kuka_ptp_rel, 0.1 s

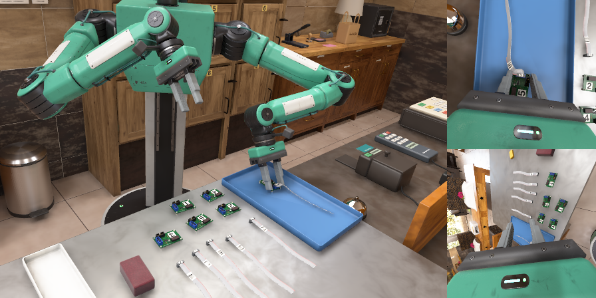R joints 73 10 -55 108 -134 96 -66, 597 79 296, 58 37 -73, -39 -66 -64, 36. L joints 56 64 -75 126 -143 87 93, 523 346 22, 44 27 -86, 51 -86 -1, 39. Torso joints 586. Camera 1416 43 608, -88 13 -46, 10 99 9

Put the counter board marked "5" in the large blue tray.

L: PTP_REL {A1 0.02, A2 0.02, A3 0.01, A4 -0.01, A5 0.04, A6 -0.01, A7 -0.05}
L: GRIP(29.1)
